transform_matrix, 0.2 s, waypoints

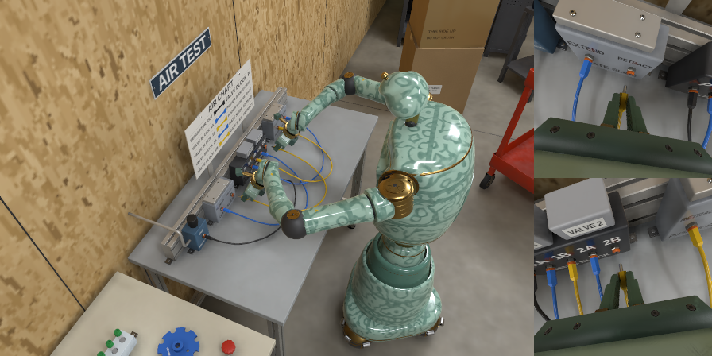R 602 -140 72, 50 -7 -86, -13 -99 1, 13. L 626 171 72, 52 0 -86, -1 -100 0, 13. Base. Camera 75 1181 1358, 28 -63 -72, -93 -35 -6
right matrix: 0.855 -0.132 0.502 0.602 -0.112 -0.991 -0.072 -0.140 0.507 0.005 -0.862 0.072; gripper: 0.013
left matrix: 0.856 -0.014 0.518 0.626 -0.014 -1.000 -0.004 0.171 0.518 -0.004 -0.856 0.072; gripper: 0.013
base: 0.000 0.000 0.000

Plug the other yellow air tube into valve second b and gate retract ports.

right matrix: 0.857 -0.085 0.508 0.605 -0.074 -0.996 -0.043 -0.140 0.509 -0.001 -0.860 0.065; gripper: 0.000
left matrix: 0.851 -0.074 0.520 0.628 -0.062 -0.997 -0.040 0.170 0.522 0.002 -0.853 0.064; gripper: 0.000
